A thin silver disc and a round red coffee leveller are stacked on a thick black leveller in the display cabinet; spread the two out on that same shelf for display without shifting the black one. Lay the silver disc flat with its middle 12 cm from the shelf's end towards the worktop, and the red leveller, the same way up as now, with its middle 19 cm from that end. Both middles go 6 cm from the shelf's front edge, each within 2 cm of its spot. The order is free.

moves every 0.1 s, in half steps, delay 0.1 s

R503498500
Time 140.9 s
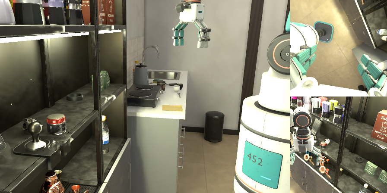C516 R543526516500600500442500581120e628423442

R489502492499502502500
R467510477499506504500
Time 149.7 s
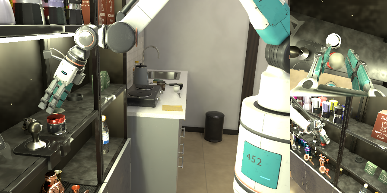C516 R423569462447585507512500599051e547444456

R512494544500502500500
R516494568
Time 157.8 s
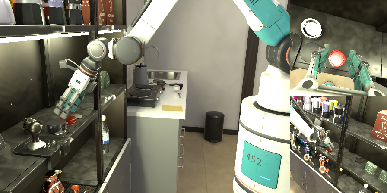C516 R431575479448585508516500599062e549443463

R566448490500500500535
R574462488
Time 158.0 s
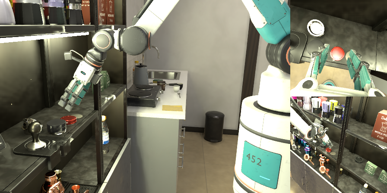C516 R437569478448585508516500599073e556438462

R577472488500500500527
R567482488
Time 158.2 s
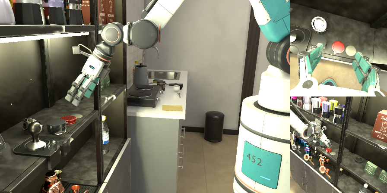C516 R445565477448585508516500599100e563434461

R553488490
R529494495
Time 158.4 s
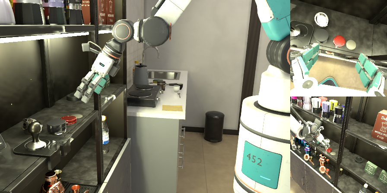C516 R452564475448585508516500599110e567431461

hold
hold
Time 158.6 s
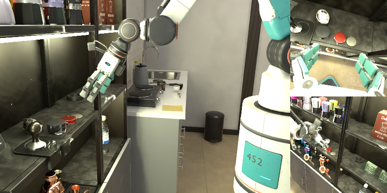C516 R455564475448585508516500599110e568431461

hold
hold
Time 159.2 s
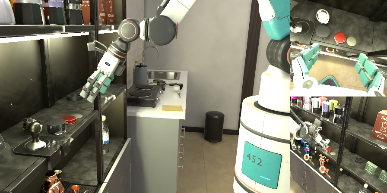C516 R454564475448585508516500599110e568431461

hold
hold
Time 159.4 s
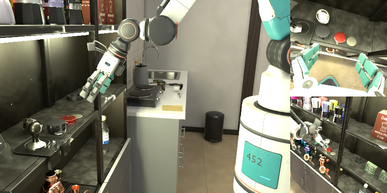C516 R454564475448585508516500599110e568431461

hold
hold
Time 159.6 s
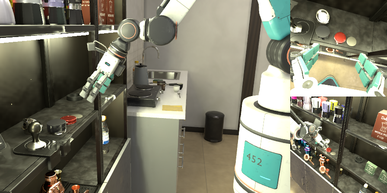C516 R454564475448585508516500599110e568431461

hold
hold
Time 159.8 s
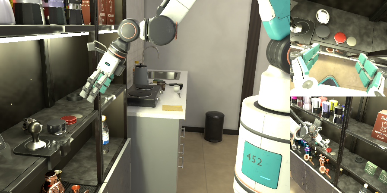C516 R454564475448585508516500599110e568431461

done
